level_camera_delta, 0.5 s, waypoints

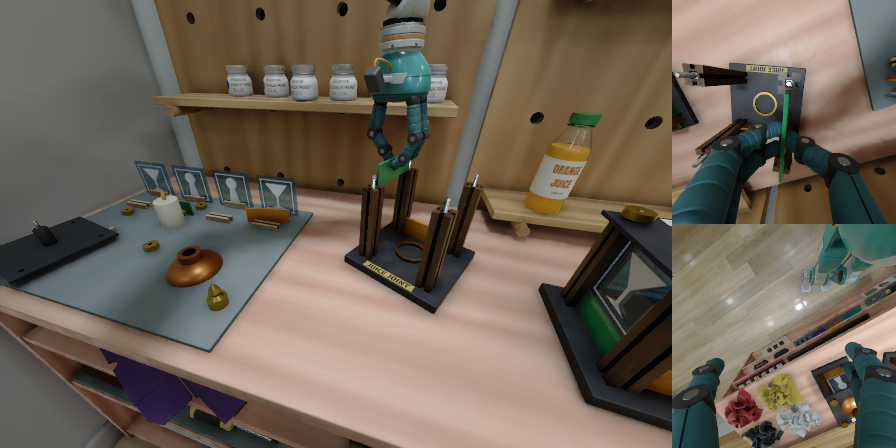R 345 -67 -206, 0 100 0, -71 0 71, 126, tips 0 -75 146, 12 74 147, -12 74 147. L 99 127 412, 6 100 -5, -75 7 66, 0, tips 0 8 145, 12 -8 147, -12 -8 146. Base. Head 45 32. Camera 319, 0 53 85, 100 0 0

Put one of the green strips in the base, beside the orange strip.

R500500500 L500506500t500485492i500512494m500512494 B500500500 E499500
